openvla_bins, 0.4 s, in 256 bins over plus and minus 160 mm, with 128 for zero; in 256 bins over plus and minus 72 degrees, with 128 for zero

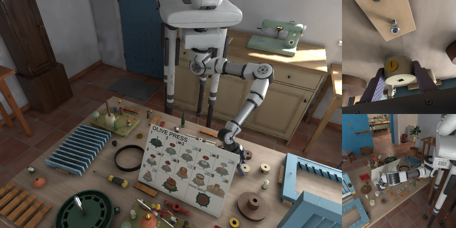R 373 282 1135, 49 79 38, 39 -58 71, 51. Base. Camera 972, 2 -77 -64

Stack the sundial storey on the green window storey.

127 68 79 135 117 141 108 128 128 128
